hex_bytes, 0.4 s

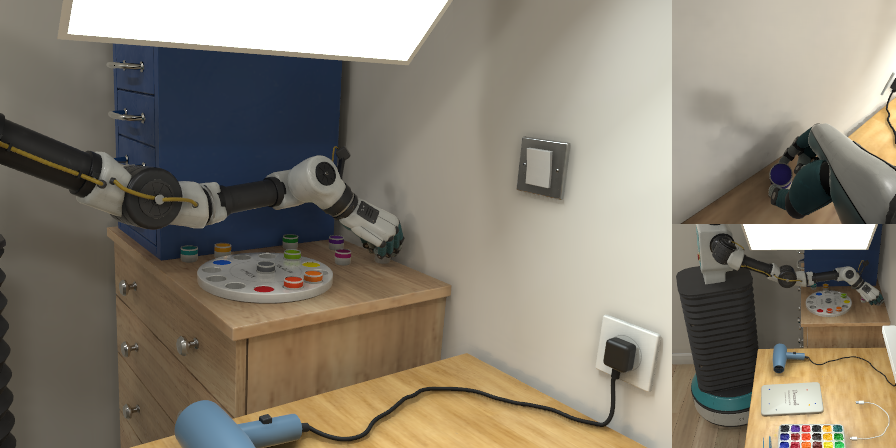R 111 347 1247, 20 81 55, 94 1 -34, 15, tips 15 25 124, 16 66 125, 7 43 71, -10 40 63, -21 40 56. Base. Camera 377, 1 23 97, 100 -5 0

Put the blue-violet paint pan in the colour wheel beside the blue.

79B67D5FC8B18136FFFF58007DA81A7F88278178018017CD8017FF7DC7FA8087D8800800800
